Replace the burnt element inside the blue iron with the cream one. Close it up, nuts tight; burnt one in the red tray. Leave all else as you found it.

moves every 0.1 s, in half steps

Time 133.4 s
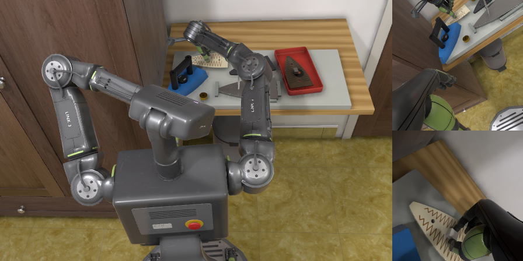C550 R494755559523597498506500600005t515532624i515561626m506544574r490540566l479539560e531703476 L469735446501599488506488401096t515512623i521394624m504394625r487393622l472396602e400675453

Rt500501499i500498499
Rt500506498i501494498m500500498r500500498l500500498
Rt501511497i502491497m500500497r500500497
Rt501511497i502490497m500500497r500500497l501500497
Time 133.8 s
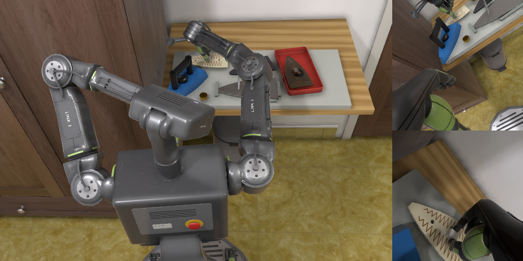C550 R494755559523597498506500600004t515533624i516559625m507544573r490540565l478539558e531703476 L469735446501599488506488401096t515512623i521394624m504394625r487393622l472396602e400675453

Rt501511497m500500497r500500497
Ri501489496m500500497r500500497l501501497
Rm500500497r500500497
Rm500500497r500500497l500500498
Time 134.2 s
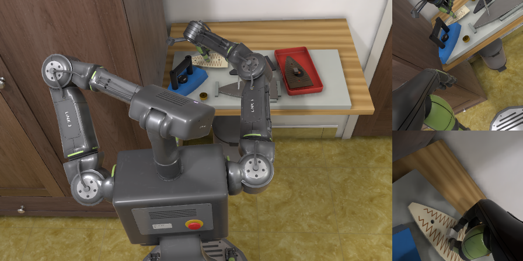C550 R494755559523597498506500600003t515533624i516559625m507544569r490540561l479540555e531703476 L469735446501599488506488401096t515512623i521394624m504394625r487393622l472396602e400675453

R500496500m500500497r500501497l500500498
R500488500
R500478497i502490497m500500497r500501498l500501498
R503458494
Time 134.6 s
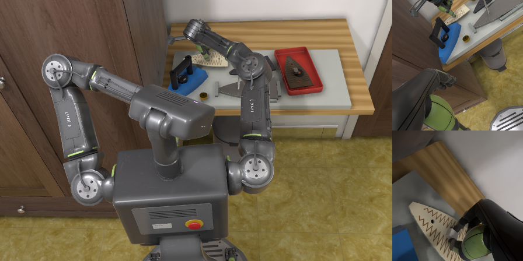C550 R494753559523597498506501600004t515533624i516559625m507544566r490541558l479540553e531703476 L469735446501599488506488401096t515512623i521394624m504394625r487393622l472396602e400675453

R511442488m500500497r500501498
R533440471
R553448453m500501499r500501499l500501499
R565450443e580458466
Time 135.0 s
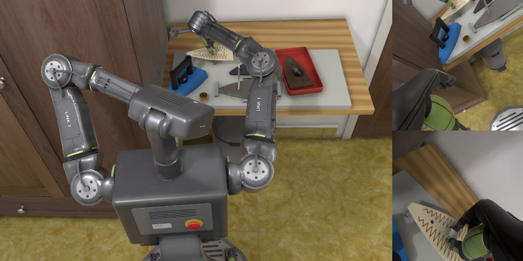C550 R501742553524597499506500600004t515533624i516559625m507545563r490542556l478541551e540696472 L469735446501599488506488401096t515512623i521394624m504394625r487393622l472396602e400674453

R567452442e578460459
R567452442
R565452443
R565450443
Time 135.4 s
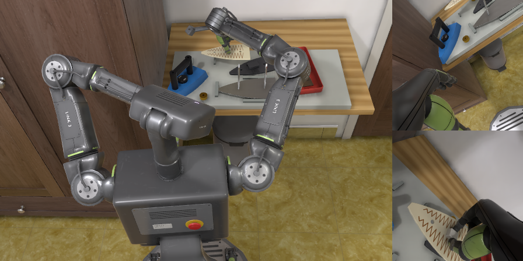C550 R516731541523597499506500600004t515533624i516559625m507545563r490542556l478542551e557689463 L470735446501599488506488401096t515512623i521394624m504394625r487393622l472396602e399675453

R567450442
R565452443
R561454445e554490449
R547464456e540492458
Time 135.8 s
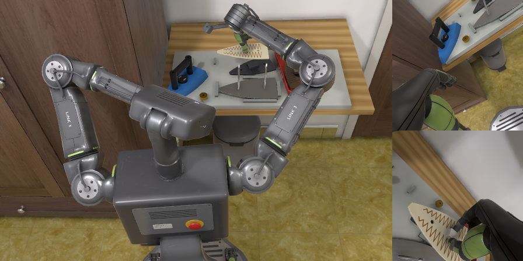C550 R530722529523597499505500600004t515533624i516559625m507545563r490542556l478542551e571687451 L470735446501599488506488401096t515512623i521394624m504394625r487393622l472396602e399675453

R530474471
R514486486
hold
hold
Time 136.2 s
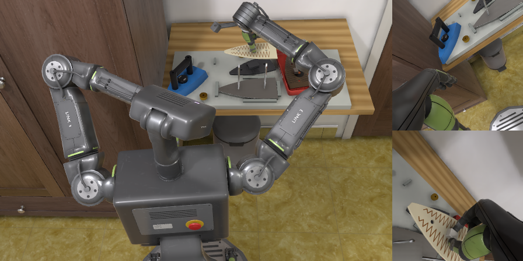C550 R535718525523597498506500600004t515533624i516559625m507545563r490542556l478542551e575686448 L470735446501599488506488401096t515512623i521394624m504394625r487393622l472396602e399675453

hold
hold
Rt502511497r499501499
hold
R496496499
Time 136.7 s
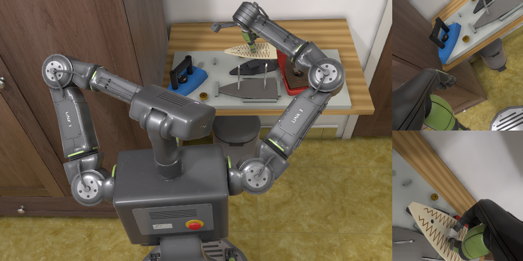C550 R535719525523597498506500600004t516533624i516559625m507545563r490543556l478542551e575686448 L470735446501599488506488401096t515512623i521394624m504394625r487393622l472396602e399675453

hold
hold
R497498497
hold
R500502486500498500500
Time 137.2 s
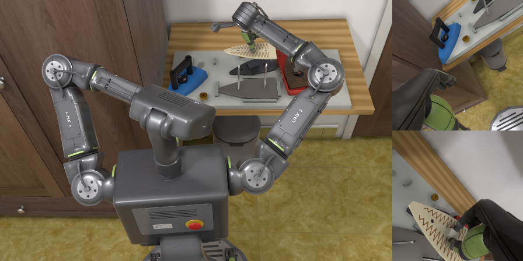C550 R534719525523597498505501600004t516534624i516560625m507545563r490543556l478542551e574686448 L470735446501599488506488401096t515512623i521394624m504394625r487393622l472396602e399675453

R499510466500496500500
R499516458
R499520460500498500500
R498524473
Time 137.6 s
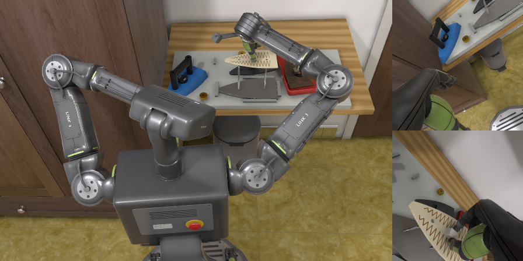C550 R535722518523597499503500600004t516534624i516560625m507545563r490543556l478542551e580689444 L470735445501599488506488401096t515512623i521394624m504394625r487393622l472396602e399675453

R497528489
R497530497
R499528499e506506497
R499518499
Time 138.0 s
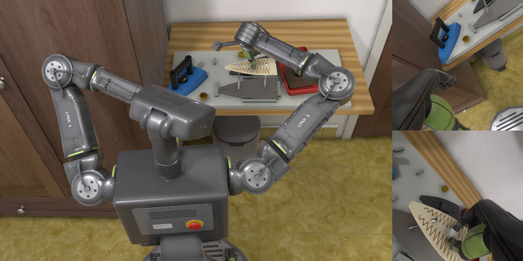C550 R535730516523597499503501600004t516534624i516560625m507545563r490543556l478542551e581691444 L470735446501599488506488401096t515512623i521394624m504394625r487393622l472396602e399675453

R497506497
hold
hold
R499518499
